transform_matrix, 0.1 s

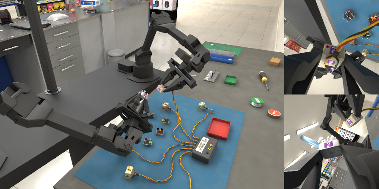R 414 23 170, -41 87 29, 43 46 -78, 28. L 431 137 170, -43 -73 -53, 90 -33 -27, 28. Camera 824 -478 575, -54 66 -52, 78 63 0
right matrix: 0.808 0.425 -0.407 0.414 0.191 0.464 0.865 0.023 0.557 -0.777 0.294 0.170; gripper: 0.028
left matrix: -0.025 0.905 -0.425 0.431 0.597 -0.328 -0.732 0.137 -0.802 -0.272 -0.532 0.170; gripper: 0.028

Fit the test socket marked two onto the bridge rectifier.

right matrix: 0.805 0.433 -0.404 0.414 0.187 0.462 0.867 0.026 0.563 -0.774 0.291 0.171; gripper: 0.018
left matrix: 0.122 0.899 -0.420 0.426 0.366 -0.434 -0.823 0.132 -0.923 -0.053 -0.382 0.183; gripper: 0.018
